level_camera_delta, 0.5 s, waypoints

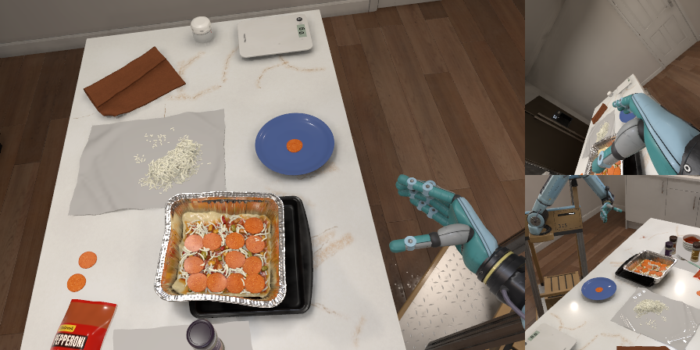R 162 622 345, -96 10 26, 27 5 96, 96, tips 15 -12 123, 21 106 124, 4 106 125, -13 107 122, -28 104 102. Camera 916, -7 82 57, 100 8 0

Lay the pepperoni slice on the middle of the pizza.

R500500500500500500478i495500500m502439462r502434467l506445496
